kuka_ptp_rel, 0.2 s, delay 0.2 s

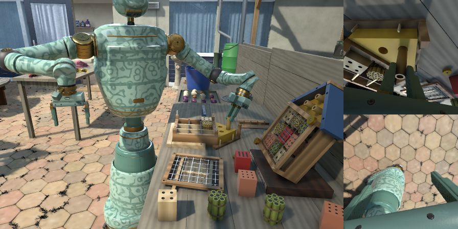R joints 62 75 -68 128 111 -105 97, 346 -330 164, 0 0 -100, -20 -98 0, 110. L joints 22 53 -9 90 119 -116 -40, 428 389 110, 2 -45 -89, 100 3 1, 19. Torso joints 383. Base. Camera 1301 -296 514, -87 37 -34, 39 92 1

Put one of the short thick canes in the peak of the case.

R: PTP_REL {A1 -0.03, A2 0.05, A3 0.00, A4 0.08, A5 -0.04, A6 0.04, A7 0.02}
L: PTP_REL {A1 -0.98, A2 -1.65, A3 0.51, A4 -1.36, A5 -2.41, A6 1.05, A7 -2.22}
L: GRIP(10.4)
